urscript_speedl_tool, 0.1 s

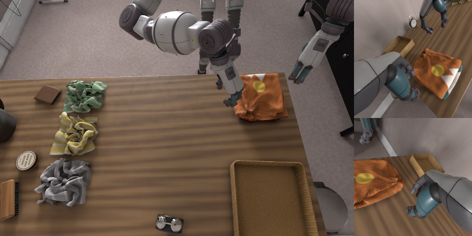R 154 691 418, -8 99 12, 51 14 -85, 44, tips 21 26 153, 30 90 154, 6 90 154. L 446 674 501, 4 100 9, 45 -10 89, 44, tips 21 -26 153, 29 -91 154, 6 -90 155. Base. Camera 1641, -5 91 41, 100 6 0

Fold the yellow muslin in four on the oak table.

speedl(in_tool([-0.085, -0.033, -0.030, -0.06, -0.04, 0.01]), a=5) # right
rq_move(161) # right
set_thumb([0.000, 0.000, 0.000]) # right
set_index([0.000, 0.000, 0.000]) # right
set_middle([0.000, 0.000, 0.000]) # right
speedl(in_tool([0.000, 0.000, 0.000, 0.00, 0.00, 0.00]), a=5) # left
rq_move(160) # left
set_thumb([0.000, 0.000, 0.000]) # left
set_index([0.000, 0.000, 0.000]) # left
set_middle([0.000, 0.000, 0.000]) # left
set_base([0.000, 0.000, 0.00])
